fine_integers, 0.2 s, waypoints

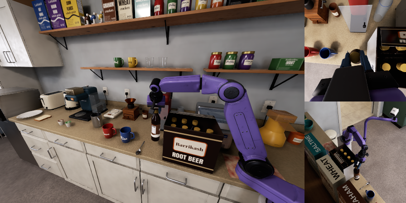R 553 214 289, 45 -27 -85, -53 -85 -1, 30. Camera 63 497 566, 83 -43 -36, -46 -89 0
55316,21432,28917,27757,-8071,7981,3041

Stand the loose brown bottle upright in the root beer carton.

55161,21590,31312,27983,-7649,8205,23
